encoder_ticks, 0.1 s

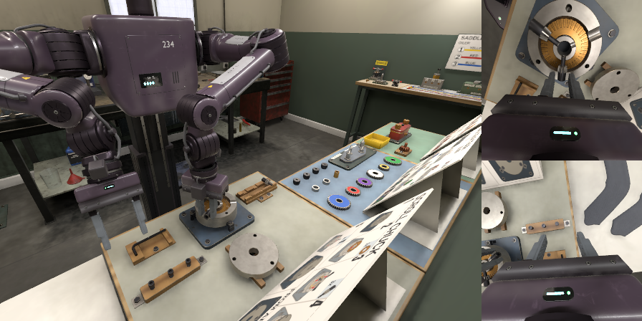R joints 104 67 -118 130 -61 -31 -30, 450 -250 1002, 47 -3 -88, -7 -100 0, 60. L joints 94 2 -112 88 -68 4 116, 430 -44 934, 0 0 -100, 86 51 0, 26. Torso joints 814. Base. Camera 859 -283 1375, -67 55 -49, 63 77 1
3232,2812,702,3529,1351,1697,1711,60,3112,2074,768,3045,1278,2095,3367,26,814,0,0,2048

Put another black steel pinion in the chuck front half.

3232,2812,702,3529,1351,1697,1711,60,3116,2076,773,3049,1274,2097,3370,26,814,0,0,2048
